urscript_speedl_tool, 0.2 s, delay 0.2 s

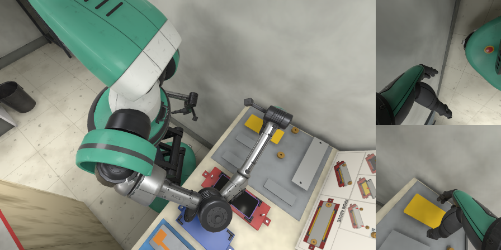R 303 655 381, 0 100 0, 64 1 77, 82, tips 15 -2 124, 23 95 126, 6 95 125, -10 40 66, -21 39 60. L -94 969 666, -80 60 9, -57 -69 -44, 96, tips 15 12 123, 21 -106 124, 4 -106 125, -13 -107 122, -28 -104 102. Base. Camera 1574, -3 86 51, 100 4 0

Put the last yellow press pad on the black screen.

speedl(in_tool([0.000, 0.000, 0.000, 0.00, 0.00, 0.00]), a=5) # right
rq_move(37) # right
set_thumb([0.000, 0.000, 0.000]) # right
set_index([0.000, 0.000, 0.000]) # right
set_middle([0.000, 0.000, 0.000]) # right
set_ring([0.000, 0.000, 0.000]) # right
set_little([0.000, 0.000, 0.000]) # right
speedl(in_tool([0.000, 0.000, 0.000, 0.00, 0.00, 0.00]), a=5) # left
rq_move(0) # left
set_thumb([0.000, 0.000, 0.000]) # left
set_index([0.000, 0.000, 0.000]) # left
set_middle([0.000, 0.000, 0.000]) # left
set_ring([0.000, 0.000, 0.000]) # left
set_little([0.000, 0.000, 0.000]) # left
set_base([0.000, 0.000, 0.00])
